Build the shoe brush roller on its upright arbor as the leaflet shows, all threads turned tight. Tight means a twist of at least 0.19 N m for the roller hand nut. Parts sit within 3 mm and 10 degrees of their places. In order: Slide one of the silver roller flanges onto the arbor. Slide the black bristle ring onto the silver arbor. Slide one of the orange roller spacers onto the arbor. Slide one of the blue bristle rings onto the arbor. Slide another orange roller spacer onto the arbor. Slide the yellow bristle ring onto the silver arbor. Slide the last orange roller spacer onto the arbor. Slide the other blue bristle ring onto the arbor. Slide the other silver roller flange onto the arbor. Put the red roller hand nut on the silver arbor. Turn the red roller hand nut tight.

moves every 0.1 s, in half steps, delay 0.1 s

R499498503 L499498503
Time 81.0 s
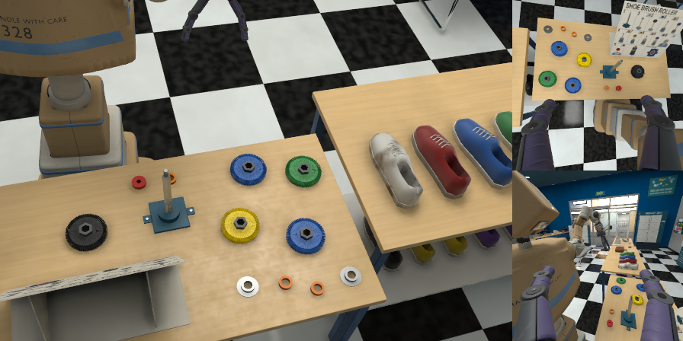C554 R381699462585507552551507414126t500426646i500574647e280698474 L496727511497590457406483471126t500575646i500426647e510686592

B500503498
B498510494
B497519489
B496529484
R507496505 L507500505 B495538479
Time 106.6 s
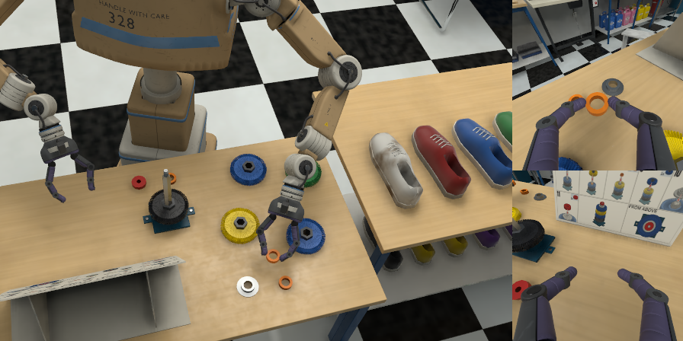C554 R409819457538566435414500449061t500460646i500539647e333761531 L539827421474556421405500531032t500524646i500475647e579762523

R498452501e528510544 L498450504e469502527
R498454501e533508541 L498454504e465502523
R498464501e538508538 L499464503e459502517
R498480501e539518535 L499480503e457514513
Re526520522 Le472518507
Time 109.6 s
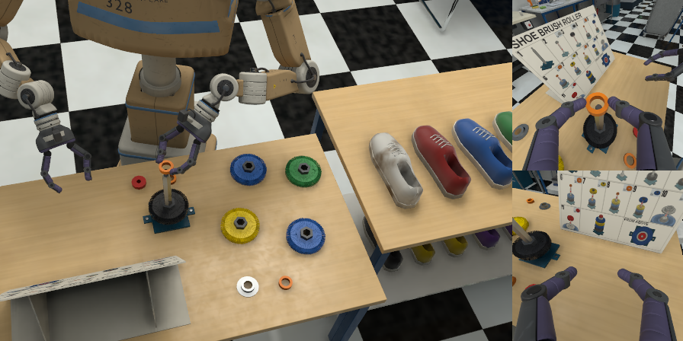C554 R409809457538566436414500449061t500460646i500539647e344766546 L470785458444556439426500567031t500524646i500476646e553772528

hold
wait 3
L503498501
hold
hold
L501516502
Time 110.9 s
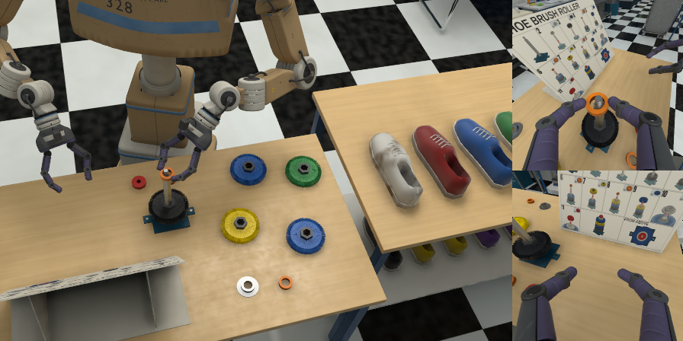C554 R409809458538566436414500449061t500460646i500539647e344766546 L470793458444556440427499568032t500524646i500475646e552774535

L501556502t500494498
L503570501t500493498i500508498e491506528
L504578502t500491497i500510497e490504522
L502580503t500490497i500511497e485506518
L502574503t500489497i500513496e484506512
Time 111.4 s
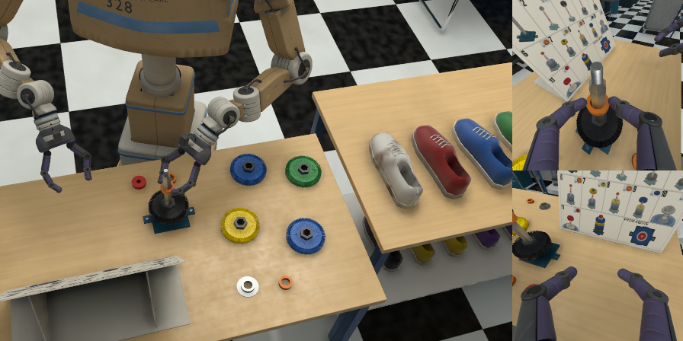C554 R409809458538566436414500449061t500460646i500539647e344766546 L470810458443556440427499568031t500524646i500476646e550776542

L502560503t500488496i500514495
L504542502
L504524502
L502510503
hold
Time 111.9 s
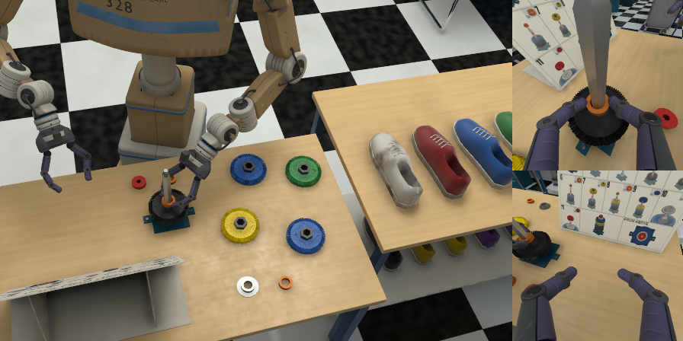C554 R409809458538566436414500449061t500460646i500539647e344766546 L470824458444556439427500568030t500524646i500477646e546777544

hold
L504500502t500491497i500510497
L505500504t500497499i500504499
Lt500501500i500499500
L506498506t500503500i500497500
L521490520t500504500i500495500
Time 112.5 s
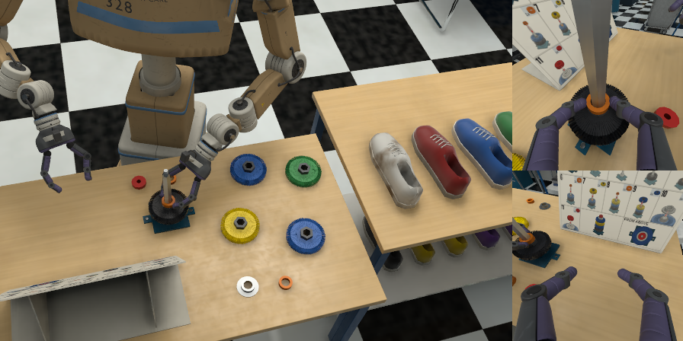C554 R409809458538566436414500449061t500460646i500539647e344766546 L470825458444556439426500568033t500526646i500476646e546777544

L537482536498498501500t500517500i500483501
L556488553498496501500t500519500i500481501
L570496561498496501500
L575504563
L577510562498496501500t500501500
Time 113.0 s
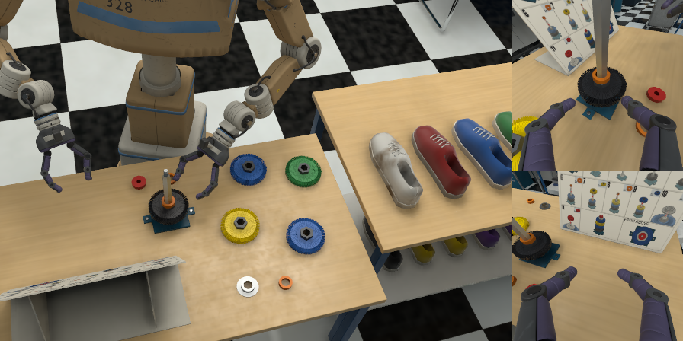C554 R409809458538566436414500449061t500460646i500539647e344766546 L484823470445556438425500566072t500545646i500457647e556773555

L578510559
L578510559498498501500
L579508558498498504500
L579506561498498504500e545444534
L578504564497498502500e540444533
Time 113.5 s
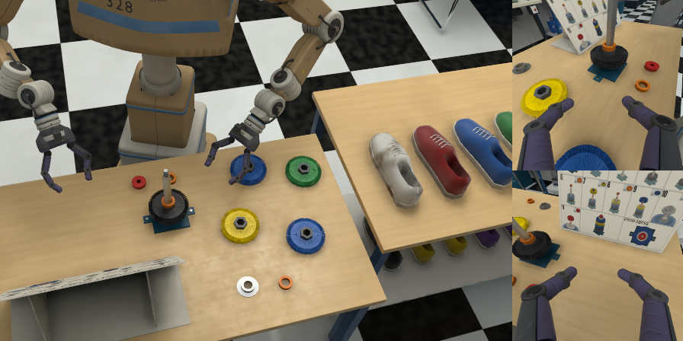C554 R409809458538566436414500449061t500460646i500539647e344766546 L506826485446554436423499564074t500546646i500456647e571760568

L578504564495496503500e532446532
L574504564495496503500
L567508561497496502500
L551516545497496502500
L531524526
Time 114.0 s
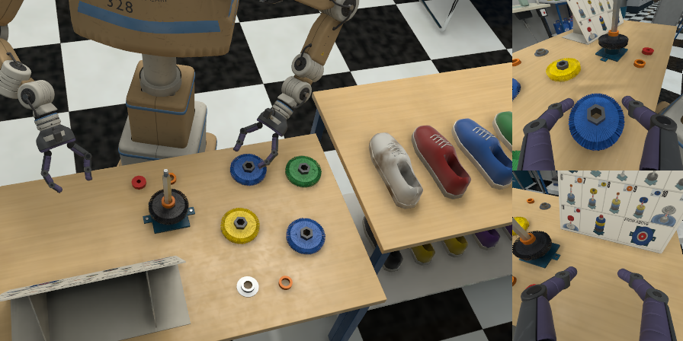C554 R409809458538566436414500449061t500460646i500539647e344766546 L526828501446551433422499562074t500546646i500456647e579745576

L513516511497498499500
hold
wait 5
L498498501
hold
hold
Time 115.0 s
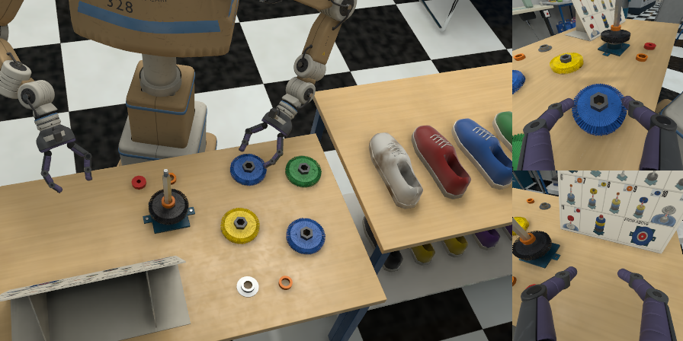C554 R409809458538566436414500449061t500460646i500539647e344766546 L528831503447550432421500562074t500546646i500456647e578746577

L493510495500498500500t500495500i500505500
L487522489
L484524488500498500500i500505500
L488520491500496500500t500495500i500505500
L492514493i500505500
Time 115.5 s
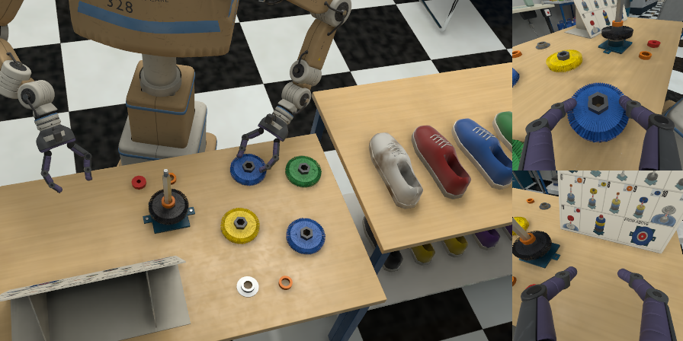C554 R409809458538566436414500449061t500460646i500539647e344766546 L526836500448550431420500560064t500541646i500460647e575751576

L493508495t500495500i500505500
L496504498t500495500i500505500
Lt500495500i500505500
Lt500494500i500505500
Lt500494500i500505500
